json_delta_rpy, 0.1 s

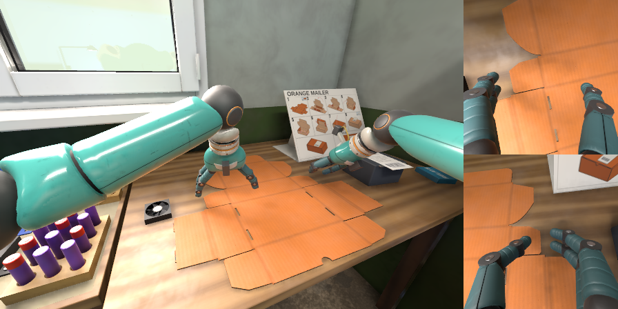R 738 -178 48, 58 34 -74, 47 -88 -4, 30, tips 0 -24 145, 12 23 147, -12 23 147. L 585 92 53, 38 5 -92, 23 -97 4, 126, tips 0 75 145, 12 -74 147, -12 -74 147. Base. Head 9 24. Camera 198 15 318, 90 15 -40, 16 -99 0

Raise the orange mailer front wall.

{"right": {"position": {"x": 0.2, "y": 1.5, "z": -6.4}, "rotation": {"roll": 0.0, "pitch": 0.0, "yaw": 0.2}}, "left": {"position": {"x": -0.9, "y": 0.6, "z": -6.4}, "rotation": {"roll": 0.0, "pitch": 0.0, "yaw": 0.3}}}
